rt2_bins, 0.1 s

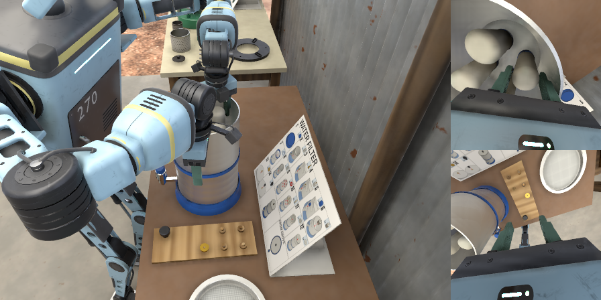R 415 -135 362, -1 0 -100, 18 -98 -1, 54. L 383 152 305, 0 0 -100, 70 71 0, 54. Base. Camera 612 -654 962, -18 70 -69, 97 24 -1

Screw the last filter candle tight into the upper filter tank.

0 128 128 128 128 128 128 130 128 128 128 128 128 173 129 128 128 128
